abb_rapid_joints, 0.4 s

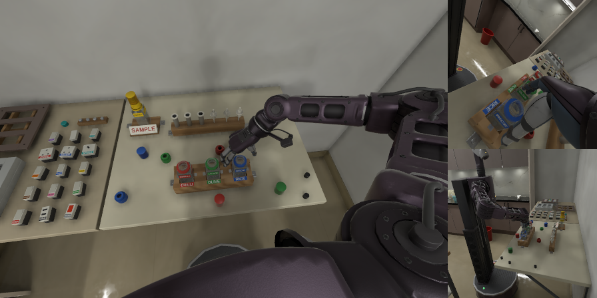R joints 68 64 -94 110 106 -47 -60, 386 -168 132, 0 1 -100, -1 100 1, 81, tips 13 -10 103, 20 90 104, 5 90 106, -9 34 55, -18 33 50. Torso joints 772. Base. Head -19 58. Camera 117 -25 659, 51 -17 -84, -32 -95 0
MoveAbsJ [68.0,64.5,-93.8,109.7,106.0,-47.2,-59.9], vmax, fine, tool0;
g_MoveTo 80.6;
Set_thumb [12.8,-10.5,103.2];
Set_index [20.0,89.7,104.1];
Set_middle [5.3,89.9,105.6];
Set_ring [-8.6,34.1,55.4];
Set_little [-18.2,32.6,49.7];
Set_torso [772.0];
Set_base [0.0,0.0,0.0];
Set_head [-18.6,57.5];

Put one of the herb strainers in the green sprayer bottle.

MoveAbsJ [69.0,64.9,-93.4,110.5,105.5,-47.0,-57.0], vmax, fine, tool0;
g_MoveTo 80.0;
Set_thumb [12.7,-4.4,103.8];
Set_index [20.0,82.7,104.6];
Set_middle [5.1,82.7,104.6];
Set_ring [-8.6,34.2,54.7];
Set_little [-18.0,32.6,49.7];
Set_head [-18.5,57.6];
